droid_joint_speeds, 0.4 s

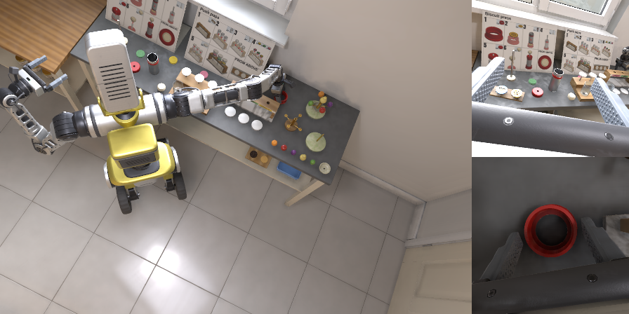R joints 38 93 -85 54 -85 53 92, 153 -786 38, -22 -33 -92, -82 57 0, 76. L joints 11 27 46 138 -71 92 -15, 317 235 375, 53 -84 -12, -85 -53 3, 110. Torso joints 390. Base. Camera -593 -64 1734, 26 -21 -94, -28 -95 14

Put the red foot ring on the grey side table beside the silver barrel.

[-0.04, -0.09, -0.04, -0.14, 0.08, -0.05, -0.08, 0.31, 0.00, 0.00, 0.00, 0.00, 0.00, 0.00, 0.00, 0.00, 0.000, 0.000, 0.000, 0.000]
